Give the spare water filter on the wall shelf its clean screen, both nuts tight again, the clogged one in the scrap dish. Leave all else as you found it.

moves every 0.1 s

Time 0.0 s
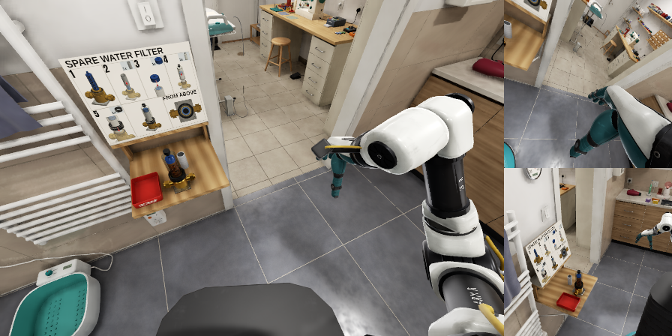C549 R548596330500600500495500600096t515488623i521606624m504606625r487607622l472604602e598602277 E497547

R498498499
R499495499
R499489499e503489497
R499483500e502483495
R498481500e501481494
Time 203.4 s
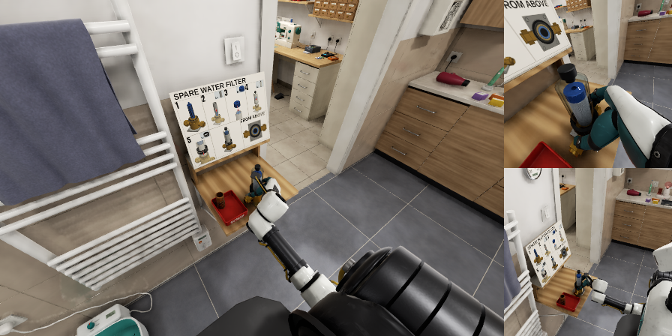C544 R509655384448571548568500573069t515504624i524588626m506589625r490540565l478539558e556633272 E465543

R501499504500462500500
R501498503500467500500
R502499504500470500500
R502499504499473500500
R501499505499475500500
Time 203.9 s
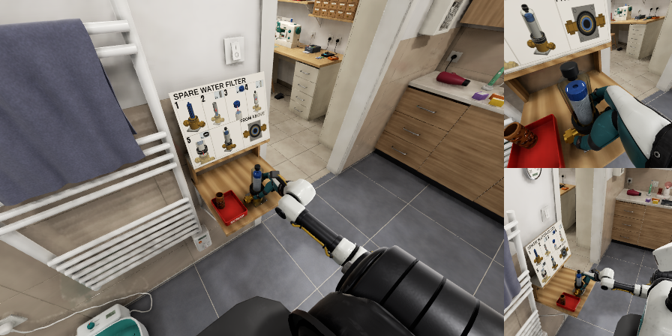C544 R508655384430571507510500600069t515504624i524588626m506589625r490540566l478539560e579620284 E465543

R501499505499476500500
R501499504499475500500
R501498504500475500500t500505500i500497500m500496500
R500498505500472499500t500506500i500496500m500495500
R499498505500469499500t500506500i500496500m500495500
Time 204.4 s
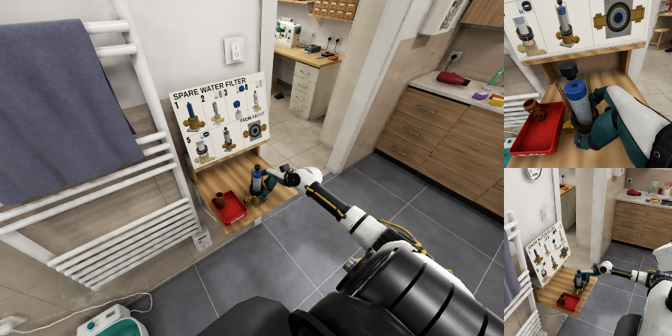C544 R509655384434571477467500594063t515508624i524586626m506586625r490540566l478539560e581610299 E465543

R497496505499467500500t500505500i500496500m500495500
R497497504499468500500t500505500i500495500m500495500
R496496503500469500500i500495500m500495500
R497497501500477500500t499500500i500495500m500501500
R497497499500486500500t500503500i500499500m500499500
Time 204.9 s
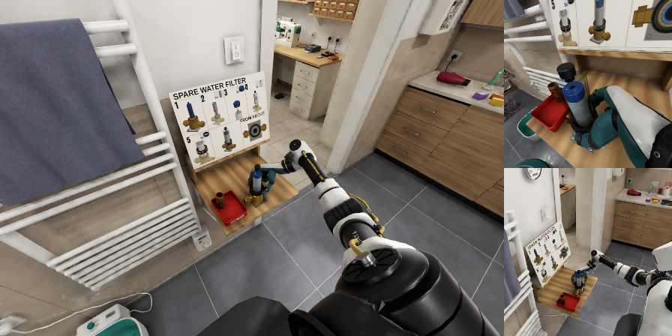C544 R508655385453571447425500566056t515510624i524581626m506581626r490540566l478539560e560607317 E465543

Rt501509500i500499500m500497499r500500498l501500498
Rt501515499i500497500m500494499r500500497
Rt501514499l501501497
R500498498500500500500i499494500m500493499r500500497l501500497
Ri499494499r500500497
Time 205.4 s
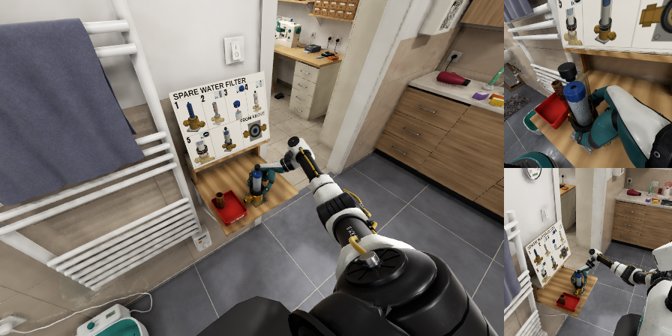C544 R508655385456571445422500562054t515512624i524581626m506581625r491540562l479539556e557606320 E465543

Rl500500498
R500498499500503500500t501511499i500495499m500494499r499500497l500500498
R501498498500511500500t501510499i500496500l500500498
R502498497500520499500m500495499r500501497l500501498
R503498495500528499500t500510499i500497500m500496499r500501498l500501498
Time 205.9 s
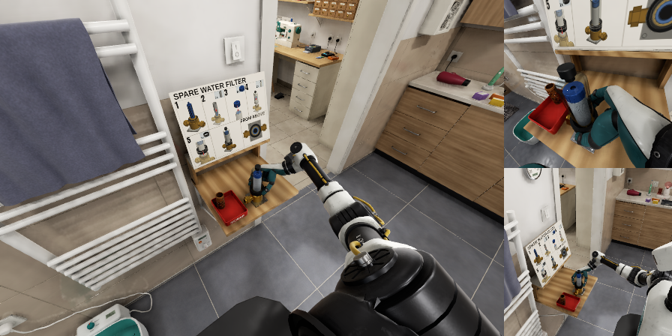C544 R508655385447571453434501575054t515511624i524581626m506580625r490540558l479540553e565609314 E465543

R503498495500533500500
R502498494500533500500t501509499r500501499l500501499
R501498495500530501500
R500499495501528501500t501508500r500502499
R500498495501526501500
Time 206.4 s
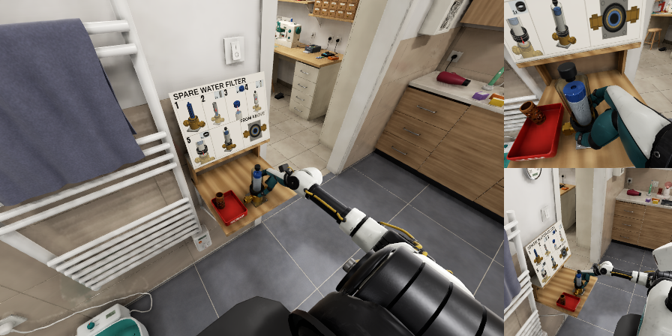C544 R509655384431571487481500598054t515512624i524581625m507581625r490542557l478541552e583611296 E465543

R499498495500526500500
R499498496500525500500t502507500
R498498496500526500500
R498498496500527500500
R498499496500530500500
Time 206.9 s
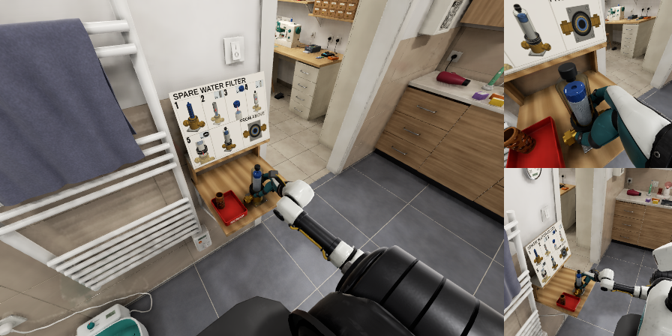C544 R509655383432571517525500597055t515512625i524582626m506581626r490543556l478541552e576622281 E465543

R497498495500532500500
R497499495500536500500
R496499496500541500500
R495499496500539500500
R495499498500526500500t505508499r499500501
